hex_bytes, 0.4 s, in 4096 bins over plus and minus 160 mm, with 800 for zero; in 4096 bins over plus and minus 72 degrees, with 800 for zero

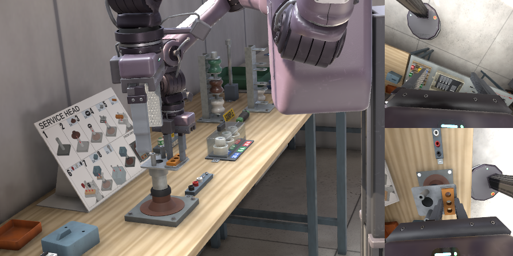R -91 593 1650, -1 100 0, 92 1 -40, 27. L -85 283 905, 0 100 0, -9 0 -100, 110. Base. Camera 1590, -2 30 95, 100 8 0

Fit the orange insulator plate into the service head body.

7FC7FD7FA7F37FF801A74801804801800800800000800800800
